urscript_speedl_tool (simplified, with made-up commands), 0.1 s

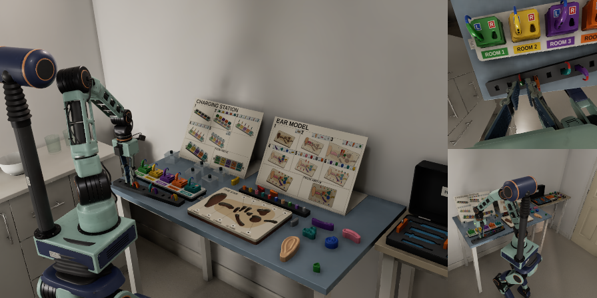R -448 885 1769, 0 100 0, 82 0 -58, 18. Base. Camera 935, -2 40 92, 100 5 0

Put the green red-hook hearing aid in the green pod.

speedl(in_tool([0.000, 0.000, 0.000, 0.00, 0.00, 0.00]), a=5)
rq_move(255)
set_base([0.000, 0.000, 0.00])
